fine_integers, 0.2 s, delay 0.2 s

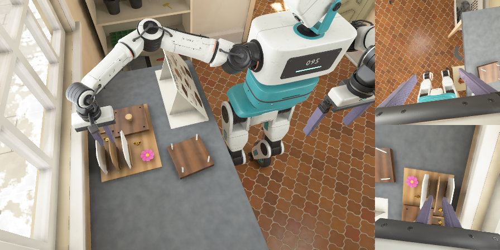R 126 -763 998, 0 0 -100, 1 -100 0, 29. L 369 -56 1165, 0 0 -100, 0 -100 0, 128. Base. Camera 650 -576 1769, -55 14 -83, 26 97 -1
12622,-76344,99776,31371,149,-15,2919,36862,-5609,116504,31414,14,-5,12800,0,0,0

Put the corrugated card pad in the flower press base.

12655,-76291,98586,31372,147,-19,2919,36866,-5607,116503,31413,15,-5,12800,-6,-7,-2
